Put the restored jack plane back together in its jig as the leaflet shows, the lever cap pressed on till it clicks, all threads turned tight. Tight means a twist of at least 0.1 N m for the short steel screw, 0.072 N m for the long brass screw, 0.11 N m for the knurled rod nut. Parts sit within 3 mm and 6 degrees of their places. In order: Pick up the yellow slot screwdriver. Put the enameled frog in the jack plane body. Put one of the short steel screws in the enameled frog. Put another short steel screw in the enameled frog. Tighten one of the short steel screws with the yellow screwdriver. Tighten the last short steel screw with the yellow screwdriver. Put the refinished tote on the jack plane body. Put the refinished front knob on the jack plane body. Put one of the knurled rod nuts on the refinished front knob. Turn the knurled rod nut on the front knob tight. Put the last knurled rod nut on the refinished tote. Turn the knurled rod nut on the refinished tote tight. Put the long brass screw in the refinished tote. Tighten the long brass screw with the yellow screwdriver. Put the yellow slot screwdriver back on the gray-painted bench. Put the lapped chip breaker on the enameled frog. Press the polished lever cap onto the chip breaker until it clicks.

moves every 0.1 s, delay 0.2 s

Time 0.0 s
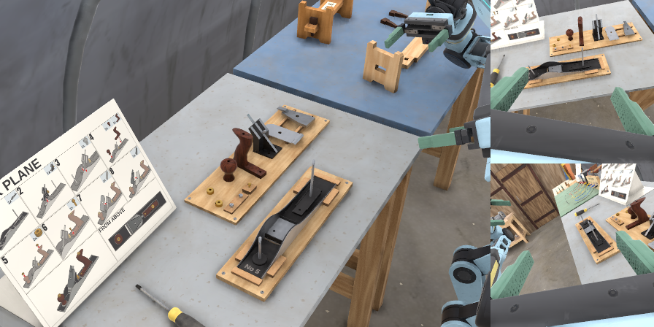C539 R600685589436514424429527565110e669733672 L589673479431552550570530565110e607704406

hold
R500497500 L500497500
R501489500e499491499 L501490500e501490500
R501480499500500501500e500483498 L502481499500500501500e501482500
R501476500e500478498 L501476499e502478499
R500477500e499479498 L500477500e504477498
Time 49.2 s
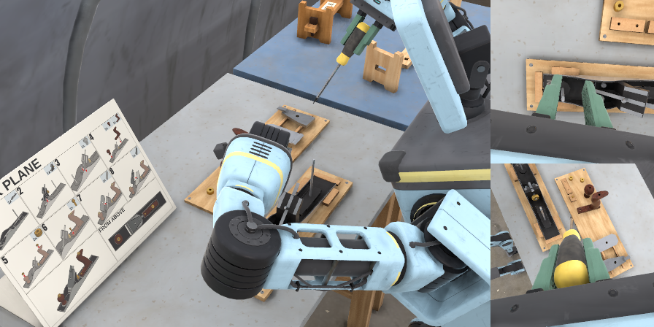C539 R558672559449582474428476566030e629685608 L498724482481596522566496575033e498664397

R473499456512468500500e455478480 L472484476511508511500
R473502457512467499500e456478476 L477485481509507510500
R473504457511467499500 L483489487506505507500
R472507458511467500500e461479469 L490495493504503504500
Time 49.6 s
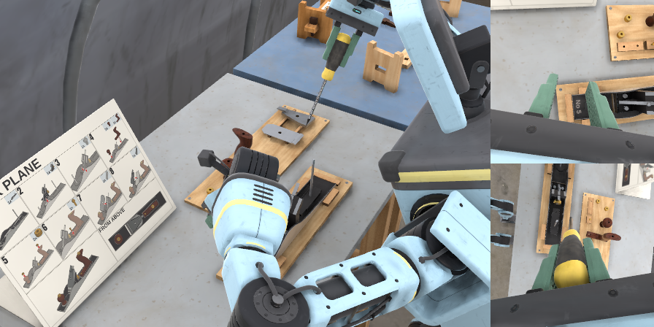C539 R546670539465588468406469517030e608673600 L484717470468586541576498565038e507672374

R472511459512467500500e467475467
R474512461512468500500e465482463
R475517461512467500500e466488461
R475523464512467500500e470491461
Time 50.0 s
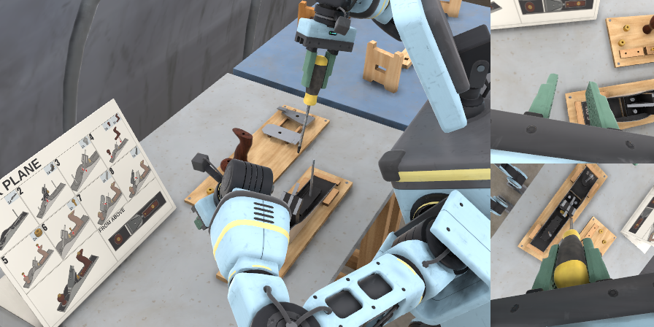C539 R534674520482594472411472463030e591664586 L481715468465582546579499562038e511676367

R477531468512467500500e471497461
R479536472512467500500e478497465
R481540475511468500500e480502467 L500500500
R485540479510472500500
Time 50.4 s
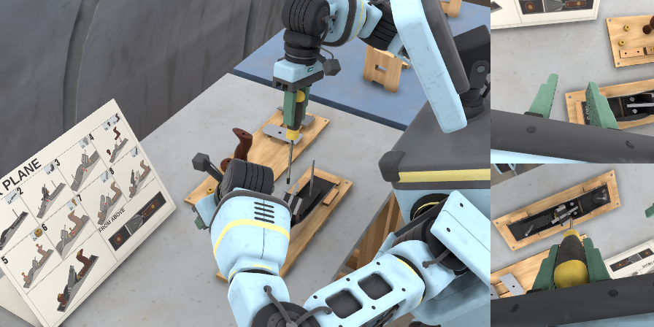C539 R524686504495599484441484421030e577660569 L481714468465582546579499562038e511676367

R488539484508478499500
R492532491505486500500
R497525497502494500500
R500515499
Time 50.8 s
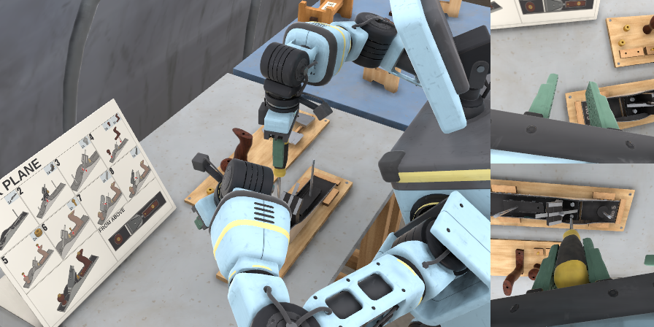C539 R518703496500600497476497403030e569664555 L481714467465582546579499562038e511676367

R500506500
hold
hold
R498503501
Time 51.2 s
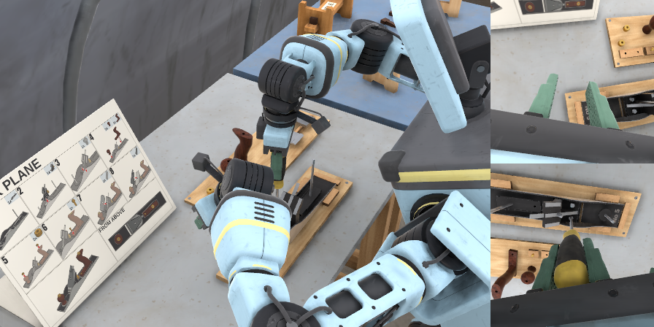C539 R517709495499600498479498402030e567668555 L481714468465582546579499562038e511676367

R497507502501500501500
R497507502
R499504501
R500504500
R500505500
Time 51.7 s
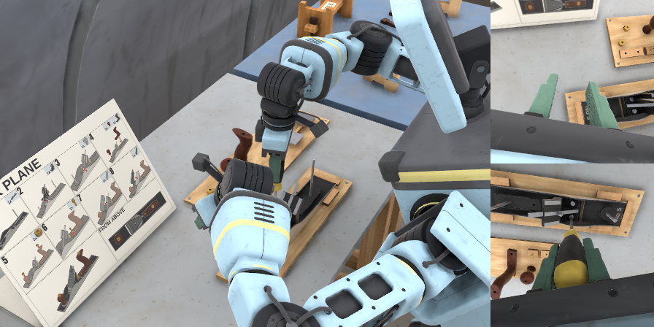C539 R516711496498600499479498402030e567669555 L481714468465582546579499562038e511676367

hold
hold
R500501500
R500498500
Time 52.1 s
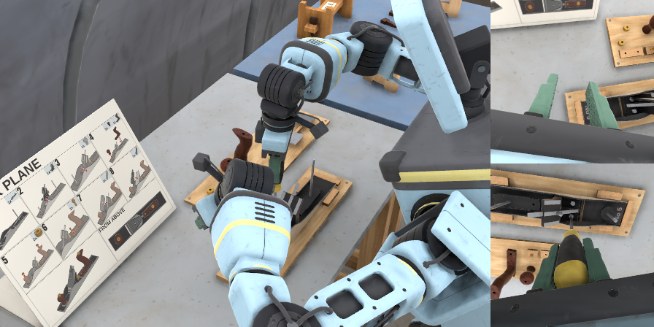C539 R516711496498600499479498402030e567669555 L481714468465582546579499562038e511676367

hold
hold
R501502500
R500504500
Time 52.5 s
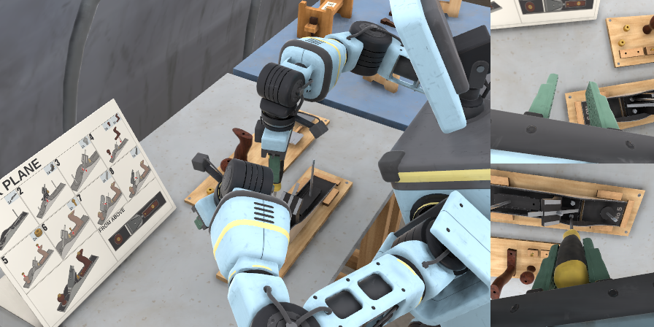C539 R516711496498600499479498402030e567669555 L481714468465582546579499562038e511676367

R500503500
hold
hold
hold
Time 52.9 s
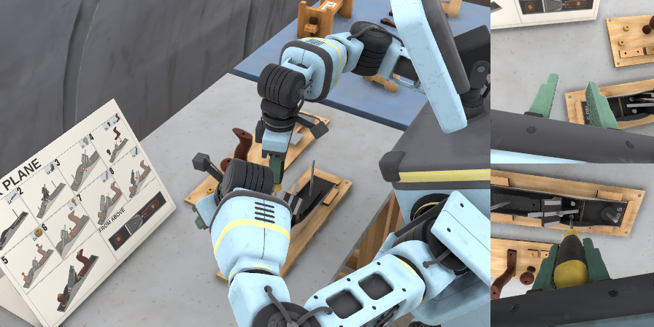C539 R516711496498600499479498402030e567669555 L481714468465582546579499562038e511676367

R500501500500524500500
R500501500500549500500
R500501500499558500500
R500501501499558500500
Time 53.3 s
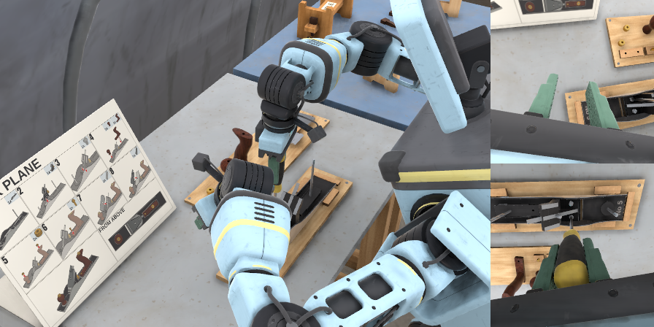C539 R516712496498600499455498411030e567669555 L481714468465582546579499562038e511676367

R500501500500558500500e503490499
R500501500500558500500
R500501500500558500500
R500501500500558500500
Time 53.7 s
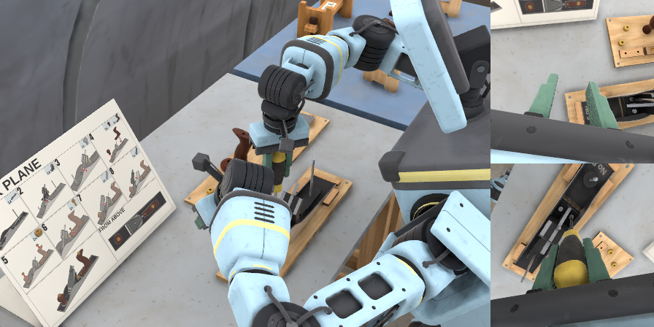C539 R516712496498600500402498478030e568666555 L481714468465582546579499562038e511676367

R500501500500558500500
R500501500500558500500e503489497
R500501500500558500500
R500501500500558500500
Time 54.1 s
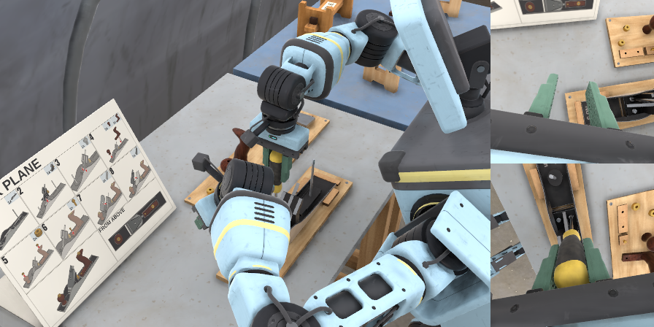C539 R516712496499600501421499562030e569662554 L481714468465582546579499562038e511676367

R500501500500558500500
R500500500500554500500
R500498500
R500495501500499500500
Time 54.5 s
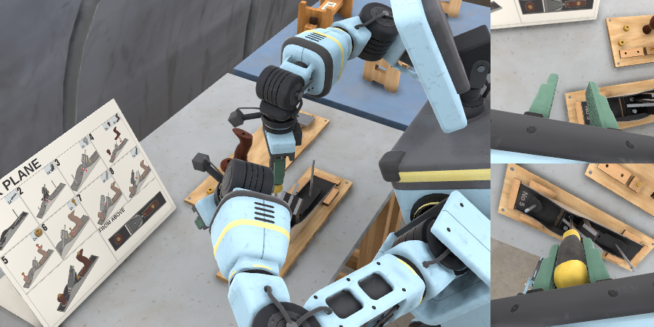C539 R517712496500600501497499600030e570658552 L481714468465582546579499562038e511676367

R499495501500471500500
R499498500500451500500e499505502
R500500500500442500500
R500500500500441500500
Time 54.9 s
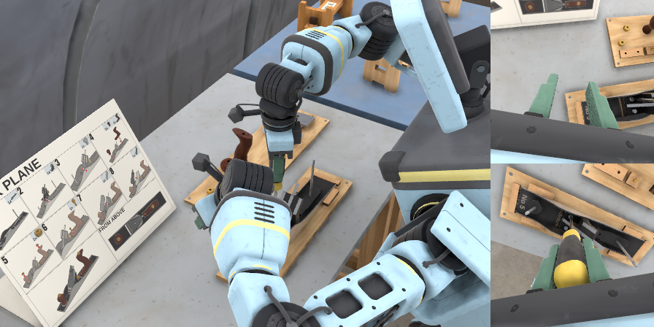C539 R516711496500600501483499599030e570657552 L481714468465582546579499562038e511676367

R500500500500442500500
R500500500500442501500
R500500500500442501500
R500500499500442500500
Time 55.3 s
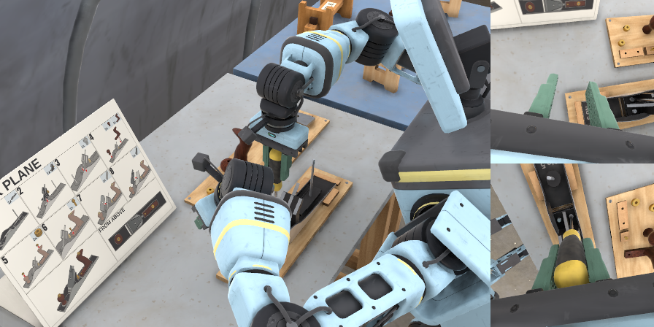C539 R516711496499600501412499548030e569661553 L481714468465582546579499562038e511676367

R500499499501440500500
R499500499501441500500e498505499
R500500500500441500500
R500500500500442500500
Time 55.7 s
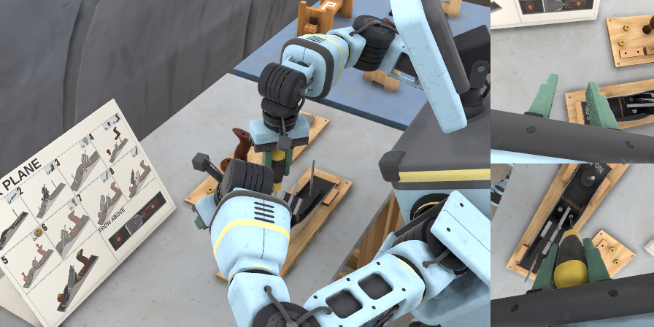C539 R516711496498600500408498462030e568665555 L481714468465582546579499562038e511676367

R500500500500443500500
R500500499501446500500
R500501500501465500500
R500502500500486500500
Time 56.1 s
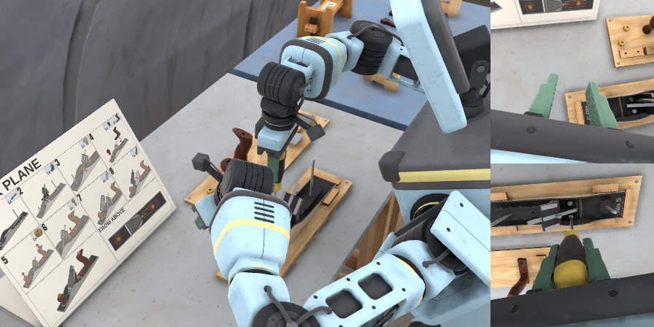C539 R516711496499600498470498405030e567669555 L481714468465582546579499562038e511676367

R500503500
R500504500
hold
hold
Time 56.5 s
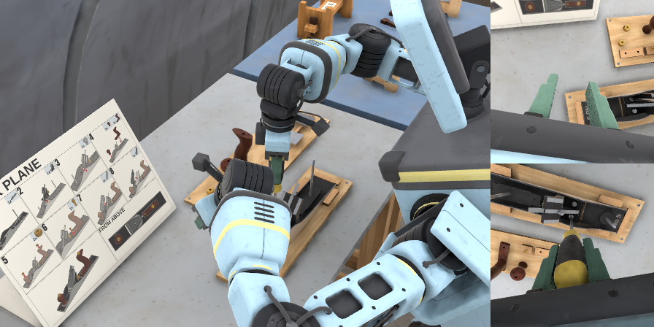C539 R516712496499600498491498400030e567670555 L481714468465582546579499562038e511676367

R500501500500523500500
R500501500500545500500
R500501500500552500500e502493500
R500501501500553500500
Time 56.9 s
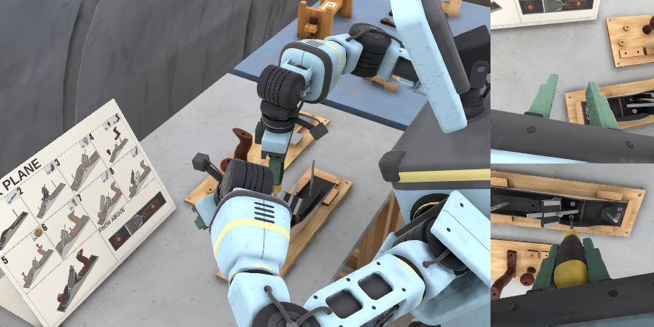C539 R516712496498600499468498405030e567670555 L481714468465582546579499562038e511676367

R500501501499553500500
R500501500499553500500
R500501500500553500500e502491498
R500501500500553500500
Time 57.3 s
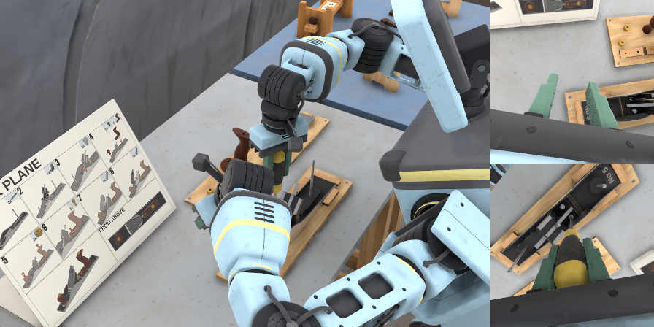C539 R516712496498600499410498457030e567667555 L481714468465582546579499562038e511676367

R500501500500553500500
R500501500500553500500
R500501500500553500500
R500501500500552500500
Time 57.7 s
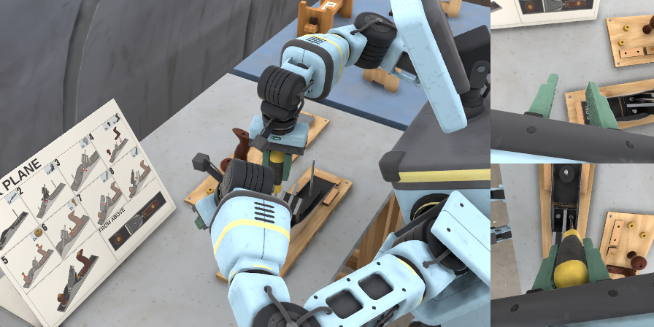C539 R516712496499600501407498536030e568664554 L481714468465582546579499562038e511676367

R500501500500553500500e503489497
R500501500500553500500
R500501500500553500500
R500500500500549500500
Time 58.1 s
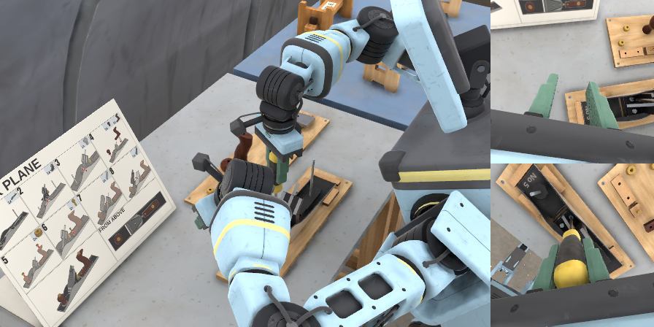C539 R516712496500600501461499592030e569660553 L481714468465582546579499562038e511676367

R500498500
R500495500501498500500
R500495500501471500500
R500497500500451500500
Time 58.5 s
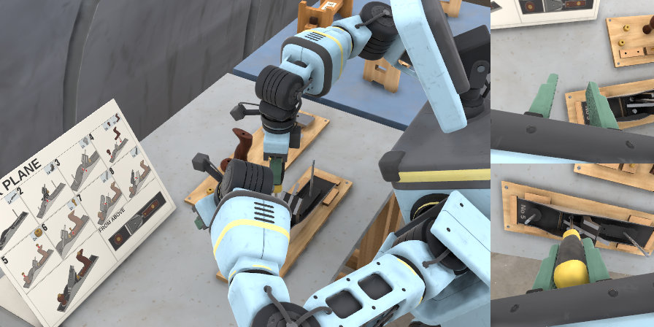C539 R517712496500600500511500599030e570657552 L481714468465582546579499562038e511676367

R500500500500442500500
R499500500500442500500
R499500500500442500500e499507503
R500500500500442500500
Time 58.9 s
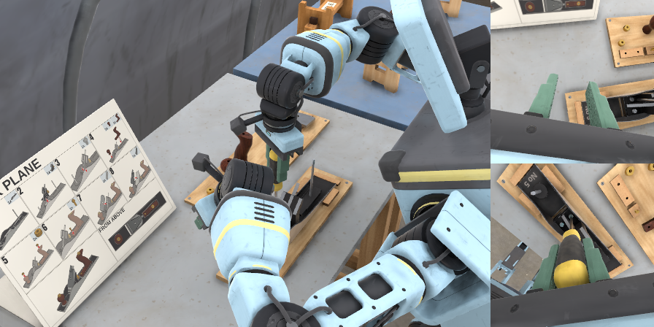C539 R517711496499600501442499581030e569660553 L481714468465582546579499562038e511676367

R500500500500440500500
R500500500500441500500
R500500500500442500500
R500500500500441500500
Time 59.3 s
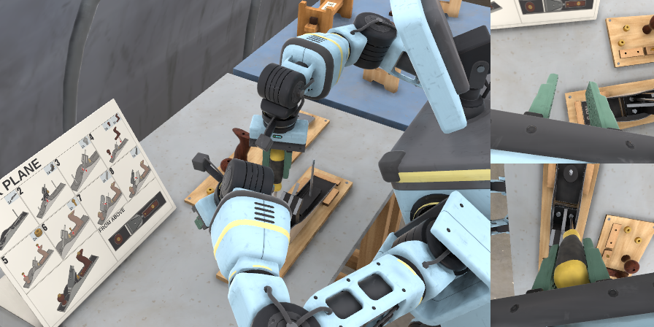C539 R516711496498600500400498505030e568664554 L481714468465582546579499562038e511676367

R500499499500442500500
R500500499500443500500e499503500
R500500500500444500500
R500500500500446500500 L500500500
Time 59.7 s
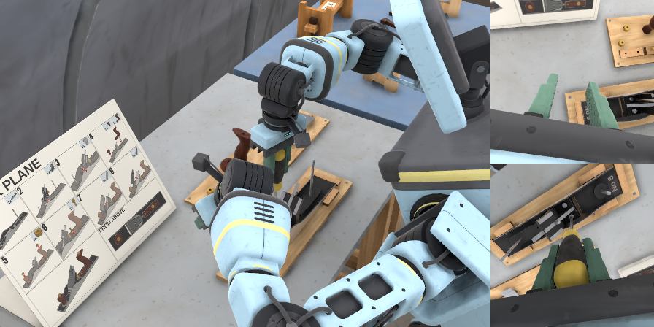C539 R516711496498600499432498426030e567668555 L481714468465582546579499562038e511676367

R500501500500464500500
R500501500500485500500
R500503500
R500504500
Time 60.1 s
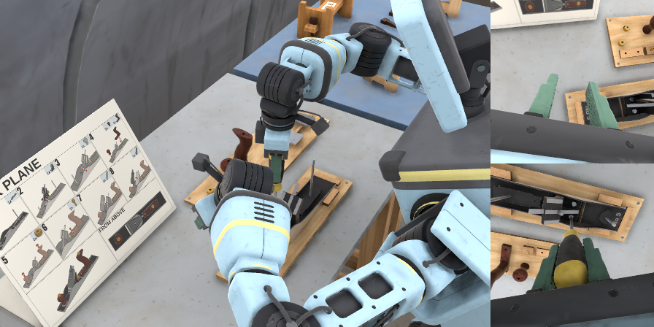C539 R516711496499600498490498401030e567670555 L481714468465582546579499562038e511676367

R500503500
hold
hold
R500501500500522500500
R500501500500545500500
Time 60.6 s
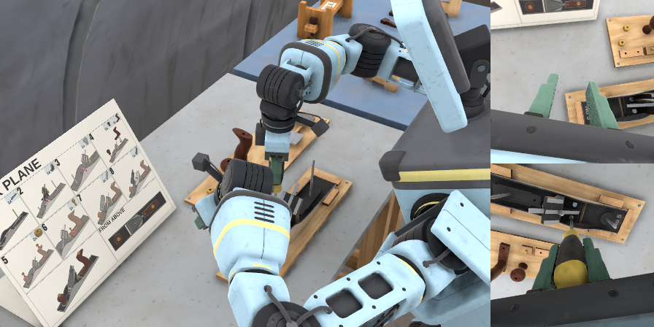C539 R516712496499600498491498400030e567670555 L481714468465582546579499562038e511676367

R500501500500553500500
R500501500500553500500
R500501500500553500500
R500501500500553500500
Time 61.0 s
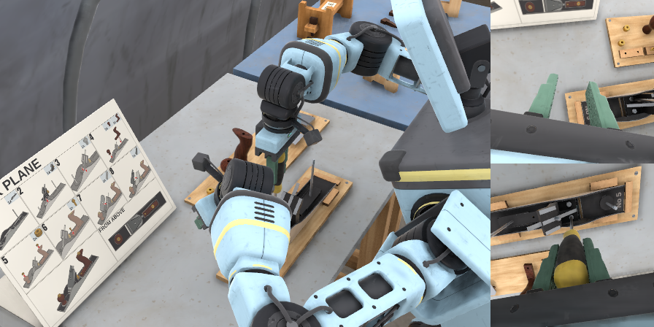C539 R516712496498600499442498419030e567669555 L481714468465582546579499562038e511676367

R500501500500553500500
R500501500500553500500
R500501501500553500500e503490499
R500501501500553500500
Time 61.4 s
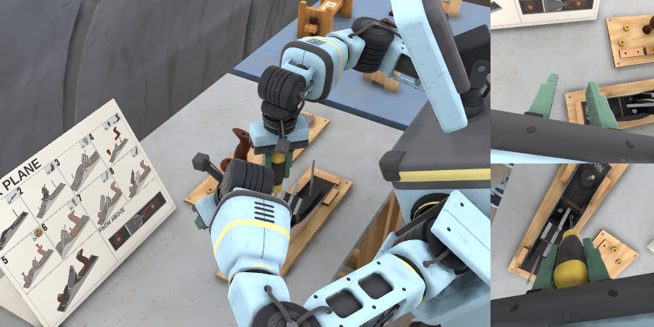C539 R516712496498600500401498486030e567666555 L481714468465582546579499562038e511676367

R500501500500553500500
R500501500500553499500
R500501500500553499500
R500501500500553500500
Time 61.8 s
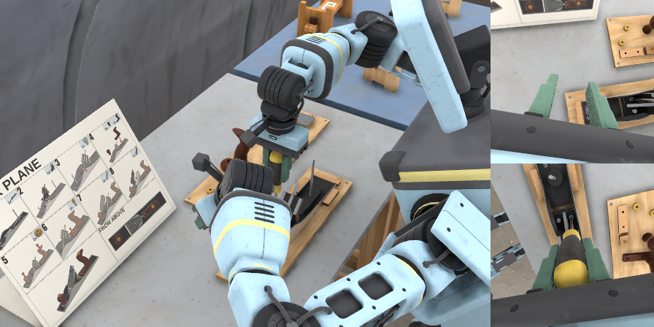C539 R516712496499600500421499562030e568662554 L481714468465582546579499562038e511676367

R500501500500553500500
R500500500500548500500
R500498500
R500495500500498500500
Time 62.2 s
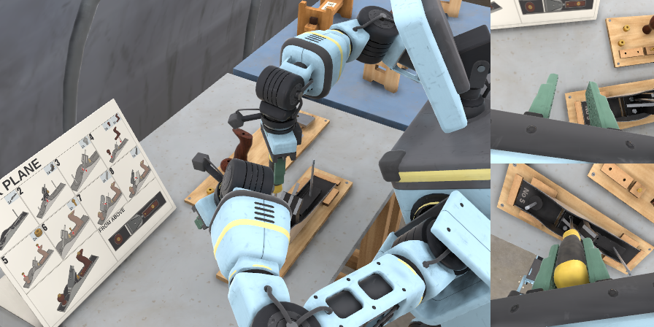C539 R516712496500600500490500599030e569659553 L481714468465582546579499562038e511676367

R500495500501471500500e500501500
R500498500501451500500e498505500
R500500500500443500500
R499500500500441500500
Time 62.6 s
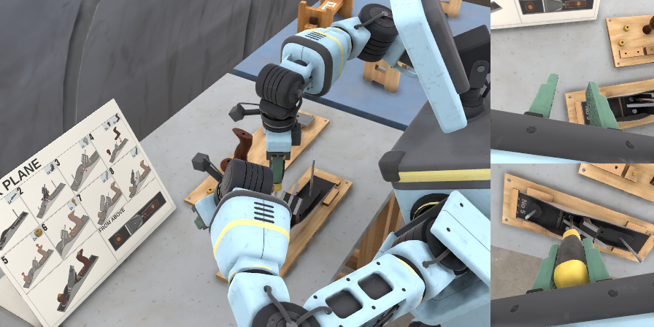C539 R516711496500600501493499600030e569658553 L481714468465582546579499562038e511676367

R500500500500441500500
R500500500500441500500
R500500500500441500500e499505502
R500499500500442500500
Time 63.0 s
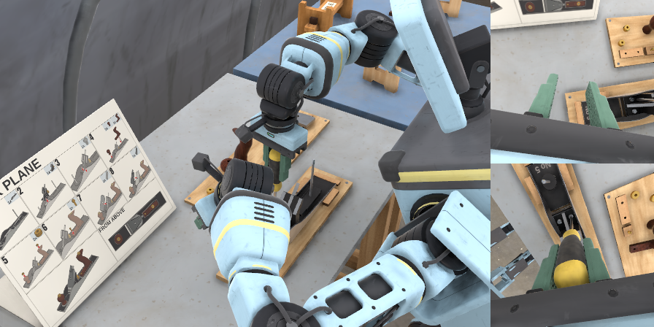C539 R516711496499600501418499558030e568663554 L481714468465582546579499562038e511676367

R500500500500441500500
R500500500500441500500
R500500499500442500500
R500500499500443500500
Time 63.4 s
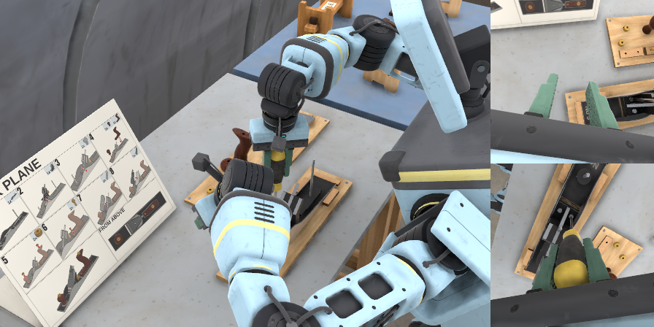C539 R516711496498600500404498473030e568666555 L481714468465582546579499562038e511676367

R500500499500443500500
R500500500500446500500
R500501500500463500500
R500502500501485500500
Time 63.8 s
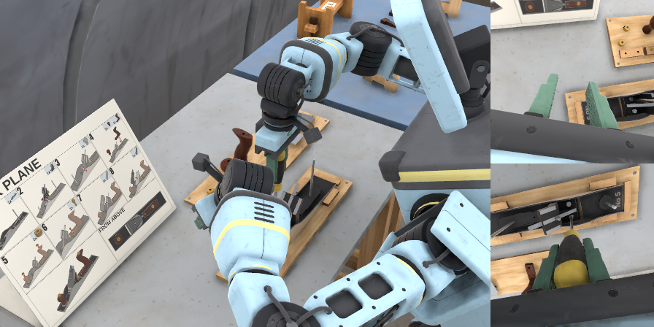C539 R516711496499600498459498409030e567670555 L481714468465582546579499562038e511676367

R500503500
R500503500
R500503500
hold
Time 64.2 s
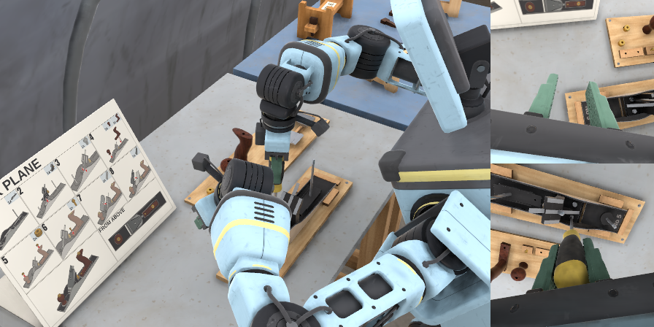C539 R516712496499600499491499400030e566671555 L481714468465582546579499562038e511676367

hold
R500501500500522500500
R500501500500545500500
R500501501500552500500e501493501
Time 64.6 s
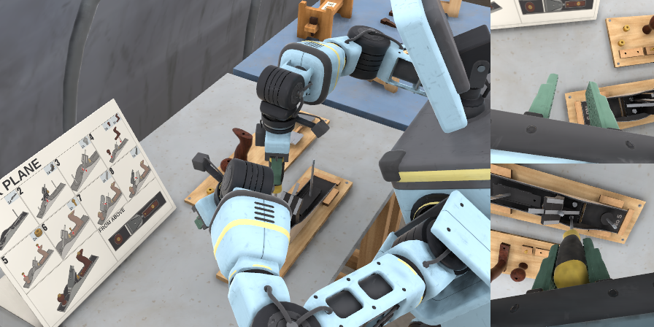C539 R516712496499600499486499401030e566671555 L481714468465582546579499562038e511676367

R500501501500552500500
R500501501500552500500
R500501500500553500500
R500501500500553500500
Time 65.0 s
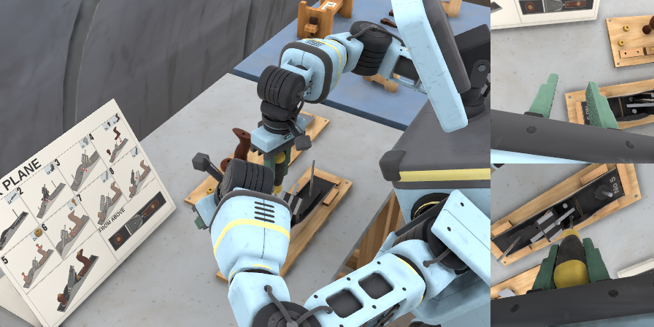C539 R516712496498600499420498440030e567669555 L481714468465582546579499562038e511676367

R500501500500554500500e502490498
R500501501500553500500
R500501501500553500500
R500501500501553500500
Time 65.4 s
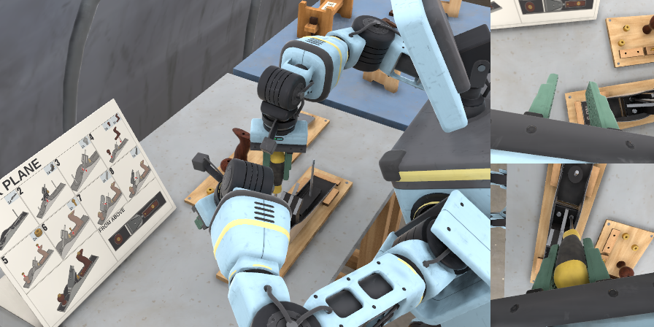C539 R516712496498600500401498516030e568666555 L481714468465582546579499562038e511676367

R500501500501552499500
R500501500500553500500
R500501501500553500500
R500501500500553500500
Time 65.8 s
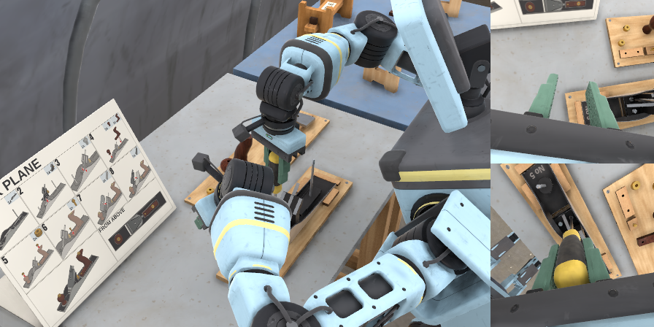C539 R516712496499600501443499582030e568662554 L481714468465582546579499562038e511676367

R500500500501549499500
R500498500
R500495500500498500500
R501495501500471500500e500498499
